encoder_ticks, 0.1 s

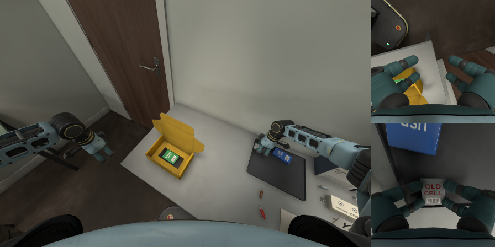R joints 57 59 -89 66 85 -58 -139, 466 -448 772, 0 0 -100, -84 54 0, 31, tips 19 -23 109, 19 23 109, -19 24 109, -19 -23 109. L joints 76 89 -96 122 76 -70 -99, 375 364 925, 8 0 -100, 70 71 5, 49, tips 19 33 116, 19 -32 116, -19 -33 116, -19 33 116. Torso joints 760. Base. Head 0 52. Camera 128 0 1453, 62 0 -79, 0 -100 0
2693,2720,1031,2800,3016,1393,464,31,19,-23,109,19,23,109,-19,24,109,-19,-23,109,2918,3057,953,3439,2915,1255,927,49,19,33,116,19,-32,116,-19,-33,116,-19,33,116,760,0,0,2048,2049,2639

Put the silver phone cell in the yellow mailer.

2701,2734,1034,2822,3012,1382,473,16,19,-17,106,19,13,104,-19,15,105,-19,-14,105,2918,3058,953,3440,2915,1255,927,49,19,34,116,19,-33,116,-19,-33,116,-19,34,116,760,0,0,2048,2050,2639
